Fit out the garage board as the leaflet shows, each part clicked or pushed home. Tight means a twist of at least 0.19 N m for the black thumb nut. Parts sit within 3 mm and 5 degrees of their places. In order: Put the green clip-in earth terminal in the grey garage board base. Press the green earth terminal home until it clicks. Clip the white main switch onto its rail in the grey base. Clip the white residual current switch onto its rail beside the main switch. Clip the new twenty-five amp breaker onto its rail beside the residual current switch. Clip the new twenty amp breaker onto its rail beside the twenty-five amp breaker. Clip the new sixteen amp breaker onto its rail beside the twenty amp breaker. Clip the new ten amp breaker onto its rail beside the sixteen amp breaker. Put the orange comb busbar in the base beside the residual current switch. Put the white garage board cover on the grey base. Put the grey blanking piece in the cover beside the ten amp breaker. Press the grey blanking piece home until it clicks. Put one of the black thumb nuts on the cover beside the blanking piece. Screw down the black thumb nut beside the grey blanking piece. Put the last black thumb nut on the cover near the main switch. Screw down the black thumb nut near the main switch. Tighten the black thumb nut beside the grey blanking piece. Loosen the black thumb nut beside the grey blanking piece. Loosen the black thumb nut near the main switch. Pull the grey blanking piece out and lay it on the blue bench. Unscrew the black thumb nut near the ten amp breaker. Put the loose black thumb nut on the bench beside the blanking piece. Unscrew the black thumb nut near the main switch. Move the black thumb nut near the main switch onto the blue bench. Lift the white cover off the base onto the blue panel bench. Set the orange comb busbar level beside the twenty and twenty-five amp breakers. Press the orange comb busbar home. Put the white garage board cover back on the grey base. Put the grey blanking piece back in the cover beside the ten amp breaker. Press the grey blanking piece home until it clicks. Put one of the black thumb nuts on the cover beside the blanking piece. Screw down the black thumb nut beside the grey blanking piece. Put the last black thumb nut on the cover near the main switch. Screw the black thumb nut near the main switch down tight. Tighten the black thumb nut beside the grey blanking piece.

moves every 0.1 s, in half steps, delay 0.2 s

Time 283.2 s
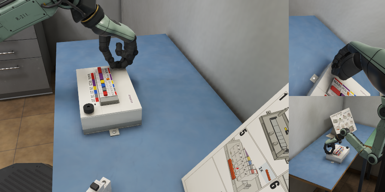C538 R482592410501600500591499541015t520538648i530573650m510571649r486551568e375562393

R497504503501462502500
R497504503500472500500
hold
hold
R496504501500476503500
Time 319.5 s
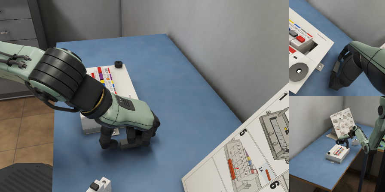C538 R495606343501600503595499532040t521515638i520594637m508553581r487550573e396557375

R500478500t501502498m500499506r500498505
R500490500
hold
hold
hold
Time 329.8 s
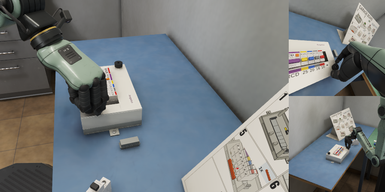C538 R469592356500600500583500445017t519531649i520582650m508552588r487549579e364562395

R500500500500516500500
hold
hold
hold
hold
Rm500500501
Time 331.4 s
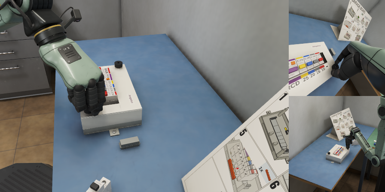C538 R469591356500600500576500435012t519533649i521576650m508553590r487549579e364562394

Rt501509498i501495498m500500497r500500498
Rt501513497i501491497m500499496r500500496
Rm500500496
Rm500500496r500500497
Rm500500496r500500497
Ri501492498m500500496r500500497
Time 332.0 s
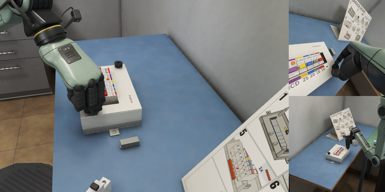C538 R469592356500600500576500435009t519536648i521575650m508553585r487549575e364562394

Rm500500496r500501497
Rm500500496r500501497
hold
Rm500501497r500501497
hold
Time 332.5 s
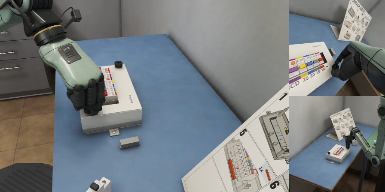C538 R469592356500600500576500435009t519536648i521575650m508553579r487550570e364562394

R500500500500492500500
R500500500500480500500m500501499r500501499
R500500500500472500500
R500500500500470500500
R500500500500470500500
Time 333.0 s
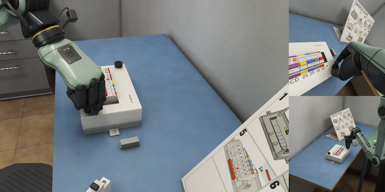C538 R469592356500600500584500445010t520536648i521575650m508554576r487551568e364562395

R500500500500470500500
R500500500500470500500
R502500499500470500500
R502500499500470500500
R500500500500472500500
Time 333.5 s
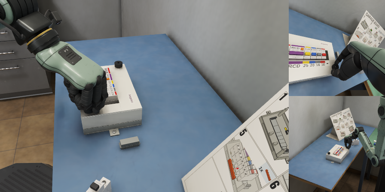C538 R469592356500600500596500471010t520536648i521575650m508555576r487551568e365562395

R500500500500470500500
R500500500500470500500
R500500500500470500500
R502500499501470502500
R500500497501470502500
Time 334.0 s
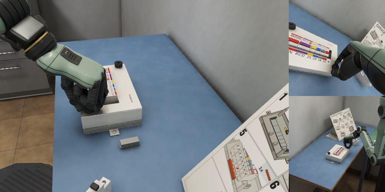C538 R469592356500600499600499500010t520536648i521575650m508555576r487551568e368562393

R500500500500470500500
R500500500500470500500
R500500500500470500500
R502500499501478502500t499510498
R500500500501490502500
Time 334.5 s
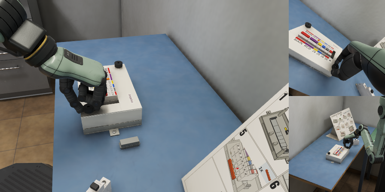C538 R469592356501600499596500529010t520536648i521575650m508555576r487551568e374562389

R500500500
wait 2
R500500500t500505499i501495499
Rt500499500i500499500
Ri500501500
Rt500499500
Ri500501500
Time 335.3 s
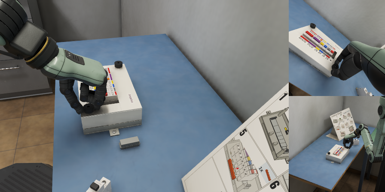C538 R469591356500600500594500533012t520534649i521577650m508555576r487551568e375562388

Rt500499500i500501500
Rt500495500i499505500m500500501r500500501
Ri499506500m500501504r500498505
Rt499497500i499504500m500498508r500499506
Rm500496507r500499507
Rm499499507r500499506
Rm499500506r500498505
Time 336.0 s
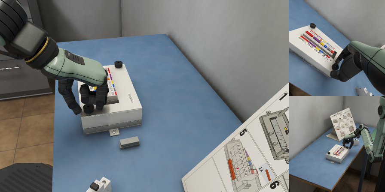C538 R469591356500600500594500533019t519530649i520583650m509552583r487550574e375562388

Rt500501500m500501504r500499503
Rm500500503
Rr500500501
hold
R500500500500510500500i500499500
R500500500500526500500
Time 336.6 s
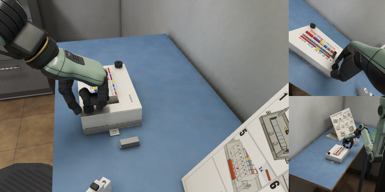C538 R469591356500600500594500533018t519530649i520583650m508552590r487548580e375562388

R498500501500538500500
R498500501500544500500
R500500500500542500500
R500500500499536498500
R500500500499534498500
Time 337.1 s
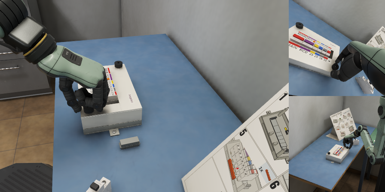C538 R469591356500600501600500499017t519530649i520582650m508552590r487548580e369562393

R500500500500532500500
R498500501500532500500
R500500503500532500500
R501500502498530501500
R500500500498530501500
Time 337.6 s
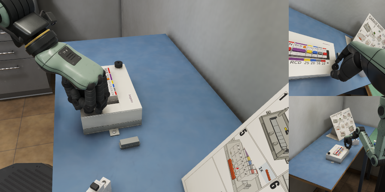C538 R469591356500600501595500468017t519530649i520582650m508552590r487548580e364562395

R500500500500530500500
R500500500500530500500
R500500500500530500500
R500500500500530500500
R500500500500520500500
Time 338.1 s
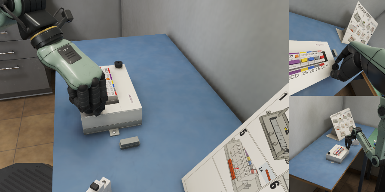C538 R469591356500600500582500442017t519530649i520582650m508552590r487548580e364562395

hold
hold
R500500500500500500500
hold
R502500499
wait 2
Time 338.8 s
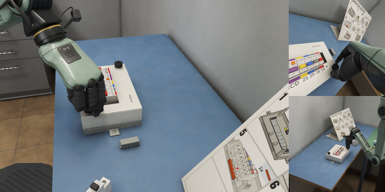C538 R469591356500600500576500435017t519530649i520582650m508552590r487548580e364562394

Rt500502500i500498500
Rt500505500i501495500
Rt500506500i501494500
Rt500505500i501494500
Rt500500499i500494500
Rt500503499i500498499
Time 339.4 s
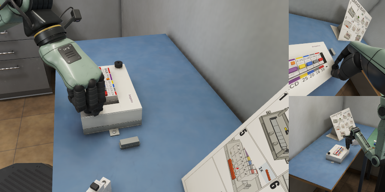C538 R469591356500600500576500435011t519534649i521577650m508552590r487548580e364562394

Rt500507498i500495498m500500499r500500499
Rt501511498i501492497m500500496r500500496
Rt501512497i502490497
Rm500500496r500500496
Rm500500496r500500497
Rm500500496r500500497
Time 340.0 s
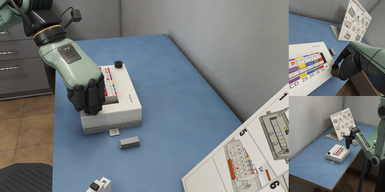C538 R469592356500600500576500435009t520536649i521575650m508552586r487548575e364562394

Rm500500496r500501497
Rm500500496r500501497
hold
Rm500500497r500501497
hold
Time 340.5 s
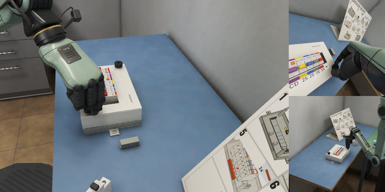C538 R469592356500600500576500435009t520536649i521575650m508553579r487549571e364562394

Rm500501497r500501498
hold
Rr500502499
hold
R500500500500490500500
R500500500500478500500
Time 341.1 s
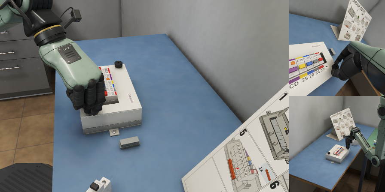C538 R469592356500600500576500435009t520536649i521575650m508554576r487552568e364562394

R500500500500472500500
R500500500500470500500
R500500500500470500500
R500500500500470500500
R500500500500468500500
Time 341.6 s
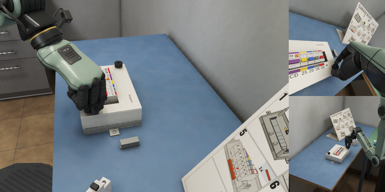C538 R469592356500600500588500453009t520536649i521575650m508554576r487552567e364562395

R500500500500468500500
R500500500500468500500
R500500500500468500500
R500498500500468500500
R500500500500468500500
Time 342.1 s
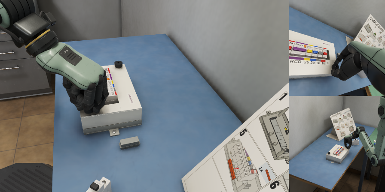C538 R469592356500600500598500482009t520536649i521575650m508554576r487552567e366562394

R500500500500462500500
R500498500501458502500
R500500500501456502500
R500500500500456500500
R500498500500454500500
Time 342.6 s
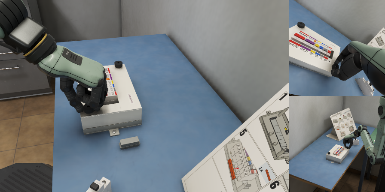C538 R469592356500600500598500518009t520536648i521575650m508554576r487552567e373562390

R500500500501450502500
R500500500501450502500
R500498500500460500500
R500498500500480500500
hold
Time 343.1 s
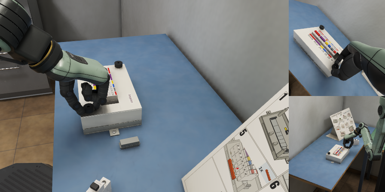C538 R469591356500600500581500559009t520536648i521575650m508554576r487552567e382561383

hold
R500500500500500500500
R500498500
hold
hold
R498496501
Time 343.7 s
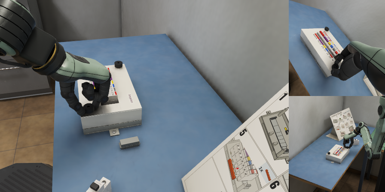C538 R469591356500600500577500563009t520536648i521575650m508554576r487552567e383561382

hold
R500500500
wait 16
Rt500507498i500493498
Rt500502500i500498500
R500500500t500499500i500501500
hold
Rt500499500i500501500
Ri500501500
Rt500497500i500503500
Rt500496500i500504500
Rt500497500m500500502r500499502
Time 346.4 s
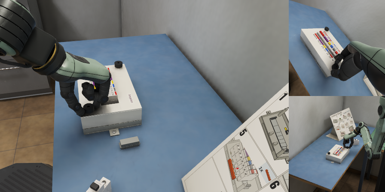C538 R469591356500600500577500563013t520534649i521577650m508553576r487552567e383561382

Rm500499506r500498505
hold
hold
hold
R500500500500506500500
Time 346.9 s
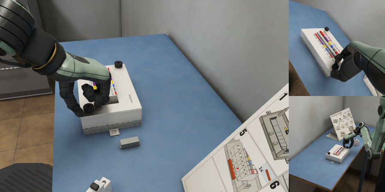C538 R469591356500600500577500563017t520530649i521581650m508552581r487550572e383561382

R500500500500524500500
R498500501500542500500i499500500m500500502r500499501
R497500503500550500500m500500503r500499503
R498500501500548500500r500499503
R500500500500546500500m500500503r500500503
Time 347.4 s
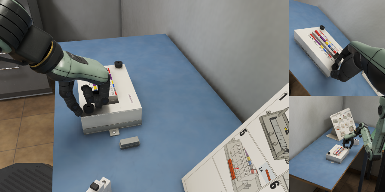C538 R469591356500600500589500545017t520530649i521581650m508552583r487550573e377562387

R502500499499544498500r500500503
R500500500499542498500m500500503r500499503
R498500501500540500500m500500503r500499503
R498500501500536500500
R500500500499532498500m500500502
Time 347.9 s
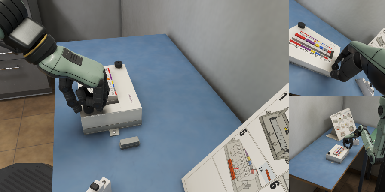C538 R469591356500600500600500503017t520530649i520581650m508552587r487548578e369562393

R500500500499532498500
R500500500500532500500
R501500502500530500500
R500500500498522501500
R500500500498510501500
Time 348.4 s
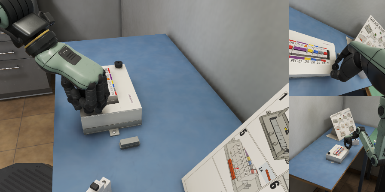C538 R469591356500600500596500472017t520530649i520581650m508552589r487548580e364562395

hold
hold
hold
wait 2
Rt500502500i500498500
Rt500505500i501495500
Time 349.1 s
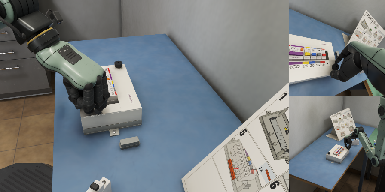C538 R469591356500600499594500465017t520531649i520581650m508552589r487548580e364562395

Rt500505500
Rt500505500i501495500
Rt500504500i500495500
Rt500501499i500498499
Rt500505498i500495498m500500499r500500499
Rt500509497i501492497m500500496r500500496
Rt500510498i501490498
Rt501509498m500500496r500500496
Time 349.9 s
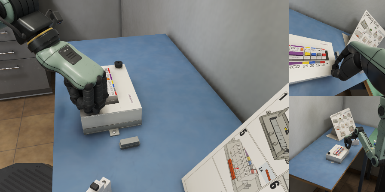C538 R469592356500600499594500465009t520536648i521576650m508552588r487548578e364562395

Rm500500496r500500497
Rm500500496r500500497
Rm500500496r500501497
hold
Rm500500496r500501497
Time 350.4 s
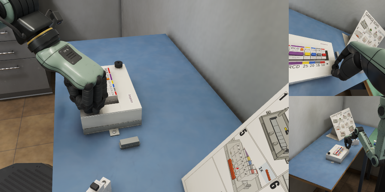C538 R469591356500600499594500465009t520536648i521575650m509552581r487548572e364562395

hold
Rm500501497r500501497
hold
hold
R498500501500498500500m500501499r499502499
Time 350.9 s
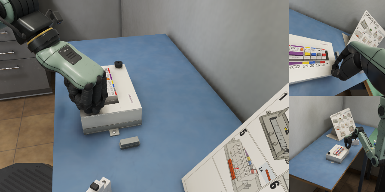C538 R469591356500600499594500465009t520536648i521575650m509553577r487550568e364562395

R498500501500486500500
R500500500500474500500
R500500500500468500500
R500500500500468500500
R500500500500468500500
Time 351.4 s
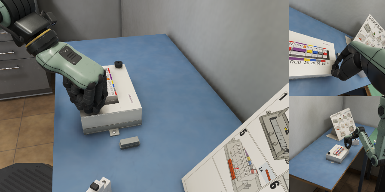C538 R469591356500600499598500481010t520536648i521575650m509554576r486552567e366562395

R498500501501466502500
R500500500501460502500
R499500498500456500500
R498500501500456500500
R500500500501456502500
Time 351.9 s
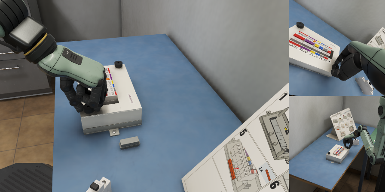C538 R469591356501600499599500517010t520536648i521575650m509554576r486552567e371562391

R499500498501454502500
R500500500500450500500
R500500500500450500500
R499500498501466502500
R500500500501486502500
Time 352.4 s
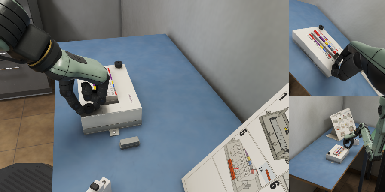C538 R469591356501600499581500558010t520536648i521575650m509554576r486552567e381561384

hold
hold
R500500500500500500500
R500498500
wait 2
R500496500
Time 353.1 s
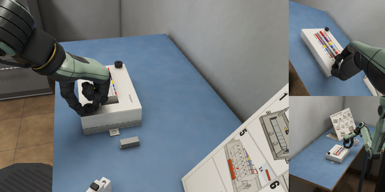C538 R469591356501600500577500563010t520536648i521575650m509554576r486552567e383561382

hold
R500500500
Rt499509498
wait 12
R500500500
hold
hold
Rt501505499i501495499
Rt500501500i500499500
Rt500499500i500501500
hold
Rt500499500i500501500
Rt500499500i500501500
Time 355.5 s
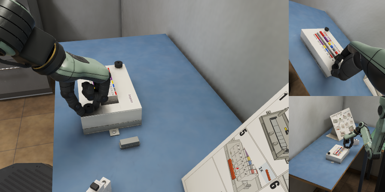C538 R469591356501600500577500564013t520534649i521577651m509554576r486552567e383561382

Rt500495500i499505500
Rm500499506r500498505
Rt500497500m500499507r501497508
Rt499500500r501497508
Rt500501500m500497505r500499506
Rm499498505r500500504
Rr500500503
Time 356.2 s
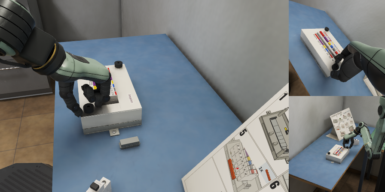C538 R469591356501600500577500564019t519530649i520582651m509553582r487549576e383561382

Rm500500503
Rm500501502
Rm500501502
hold
R500500500500510500500m500501501
R500500500500530500500m500501501
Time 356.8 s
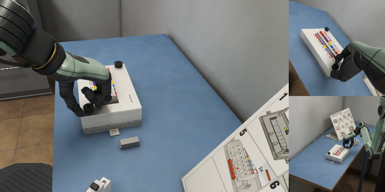C538 R469591356501600500577500564017t519530649i520582651m508551588r487549579e383561382

R498500501500544500500
R498500501500548500500
R498500501500548500500
R500500500499544498500
R500500500499542498500
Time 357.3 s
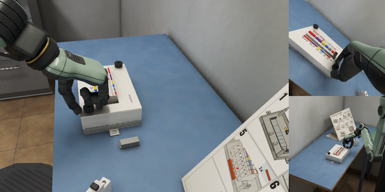C538 R469591356500600500595500530018t519530649i520582651m508552589r487549579e375562389

R498500501500542500500
R498500501500540500500
R501500502499536498500
R501500502499534498500
R500500500500532500500
